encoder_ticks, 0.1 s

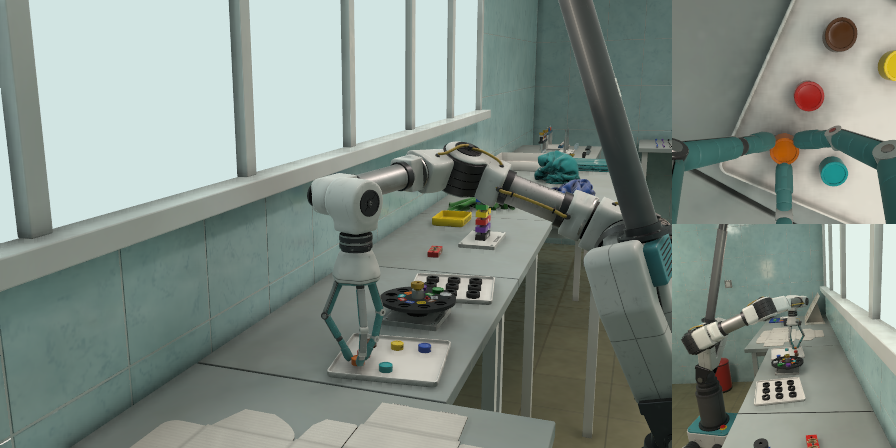R joints 131 -5 -100 73 -65 86 64, 534 214 845, 0 0 -100, -98 -19 0, 19, tips 0 -15 198, 14 8 199, -15 9 199. Torso joints 129. Base. Camera -80 1295 1361, 51 -84 -21, -86 -51 -2
3538,1993,908,2876,1303,3024,2775,19,0,-15,198,14,8,199,-15,9,199,129,0,0,2048

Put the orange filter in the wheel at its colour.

3558,2057,918,2918,1311,3044,2734,5,0,-1,194,-6,-3,191,5,-3,191,129,0,0,2048
